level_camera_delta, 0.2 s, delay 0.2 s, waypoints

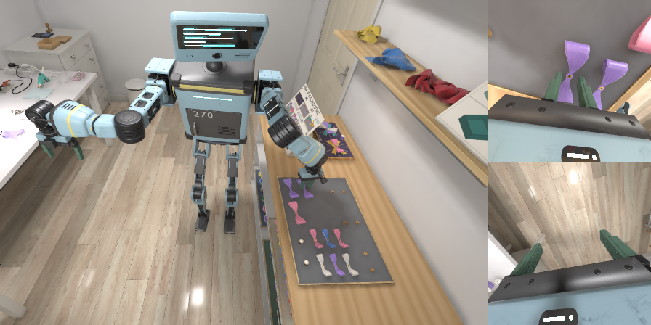R -682 742 756, 0 100 0, 100 0 -4, 110. L 393 936 829, -1 100 1, -98 0 -22, 30. Base. Camera 969, 6 69 72, 100 -8 0

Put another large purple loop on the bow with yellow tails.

R500500500500500500500 L500513501500499500500 B500500500
